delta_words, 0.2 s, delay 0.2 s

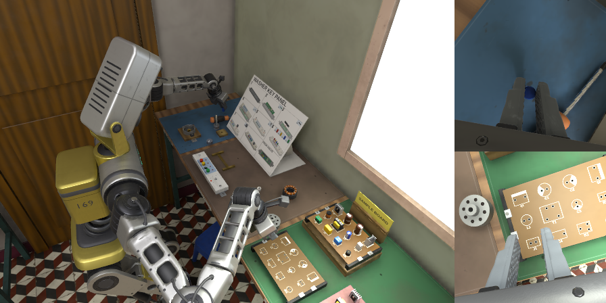R 135 799 572, 40 90 16, 37 0 -93, 25. L -17 882 1434, 30 88 36, 76 0 -65, 14. Base. Camera 932, 0 64 77, 100 0 0

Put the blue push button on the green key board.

R right 0 L left 7 up 65 near 49 tipnear 1 cw 12 tipleft 4 close 3 B500500500
